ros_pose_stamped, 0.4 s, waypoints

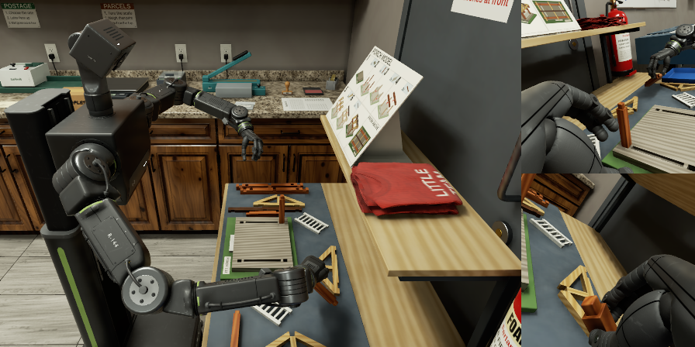R 612 -243 109, 12 36 -93, 56 75 36, 14, tips 11 27 104, 17 54 107, 4 54 105, -8 34 56, -18 33 50. L 444 256 207, -13 -64 -76, -77 55 -32, 34, tips 12 -16 104, 20 -63 105, 5 -63 105, -8 -33 55, -18 -33 50. Base. Camera 481 -918 812, 0 87 -50, 100 0 0
right_pose: {position: {x: 0.6115, y: -0.2429, z: 0.1093}, orientation: {x: 0.301, y: 0.934, z: 0.191, w: 0.001}}
right_gripper: {position: 0.0138}
right_thumb: {thumb_x: 0.0115, thumb_y: 0.0274, thumb_z: 0.1037}
right_index: {index_x: 0.0165, index_y: 0.0539, index_z: 0.1067}
right_middle: {middle_x: 0.0035, middle_y: 0.0536, middle_z: 0.1049}
right_ring: {ring_x: -0.0080, ring_y: 0.0336, ring_z: 0.0558}
right_little: {little_x: -0.0181, little_y: 0.0327, little_z: 0.0499}
left_pose: {position: {x: 0.4435, y: 0.2557, z: 0.2069}, orientation: {x: 0.385, y: -0.855, z: 0.281, w: 0.204}}
left_gripper: {position: 0.0342}
left_thumb: {thumb_x: 0.0123, thumb_y: -0.0163, thumb_z: 0.1042}
left_index: {index_x: 0.0203, index_y: -0.0632, index_z: 0.1051}
left_middle: {middle_x: 0.0049, middle_y: -0.0631, middle_z: 0.1052}
left_ring: {ring_x: -0.0082, ring_y: -0.0334, ring_z: 0.0554}
left_little: {little_x: -0.0183, little_y: -0.0326, little_z: 0.0497}
base: {forward: 0.0000, left: 0.0000, turn_left: 0.000}

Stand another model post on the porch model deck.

right_pose: {position: {x: 0.5874, y: -0.1838, z: 0.1379}, orientation: {x: 0.443, y: 0.838, z: 0.289, w: -0.135}}
right_gripper: {position: 0.0002}
right_thumb: {thumb_x: 0.0122, thumb_y: 0.0375, thumb_z: 0.1005}
right_index: {index_x: 0.0166, index_y: 0.0502, index_z: 0.1059}
right_middle: {middle_x: 0.0037, middle_y: 0.0479, middle_z: 0.1029}
right_ring: {ring_x: -0.0081, ring_y: 0.0336, ring_z: 0.0552}
right_little: {little_x: -0.0177, little_y: 0.0333, little_z: 0.0504}
left_pose: {position: {x: 0.4436, y: 0.2557, z: 0.2070}, orientation: {x: 0.385, y: -0.855, z: 0.281, w: 0.203}}
left_gripper: {position: 0.0340}
left_thumb: {thumb_x: 0.0120, thumb_y: -0.0158, thumb_z: 0.1050}
left_index: {index_x: 0.0207, index_y: -0.0630, index_z: 0.1050}
left_middle: {middle_x: 0.0049, middle_y: -0.0632, middle_z: 0.1052}
left_ring: {ring_x: -0.0085, ring_y: -0.0336, ring_z: 0.0553}
left_little: {little_x: -0.0181, little_y: -0.0326, little_z: 0.0497}
